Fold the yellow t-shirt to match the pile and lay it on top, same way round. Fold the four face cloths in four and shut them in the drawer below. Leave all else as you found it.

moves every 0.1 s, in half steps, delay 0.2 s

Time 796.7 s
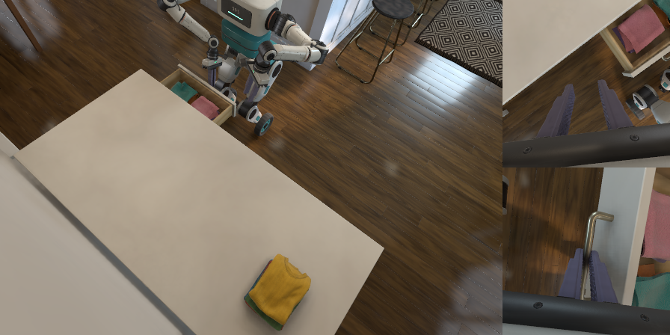C562 R465859572497590456442463428012e410751616 L515780490478598495461496592040e592741527

R478502479500504500500
R478502479
R478502479
R475502478
R474502476
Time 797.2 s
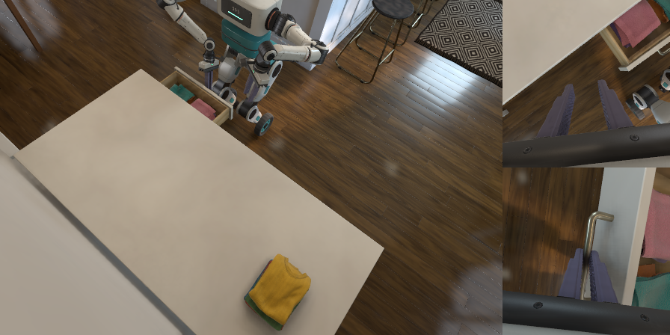C562 R460859566497590457441464428012e409749618 L515780490478598495461496592040e592741527

R474502476
R474502476500504500500
R471502476
R471502476
R471502476
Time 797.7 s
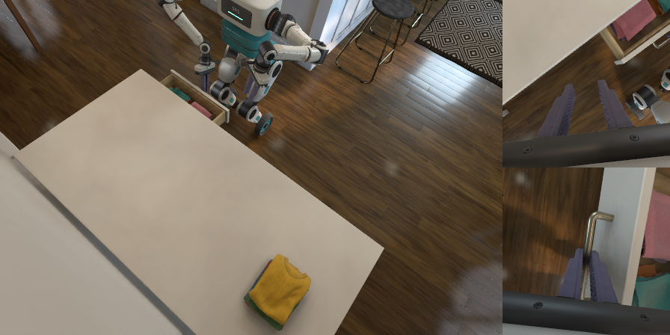C562 R454859559498590457441464427012e408748618 L515780490478598495461496592040e592741527

R471502476
R470502477
R471502479
R471502479501504502500
R471502479
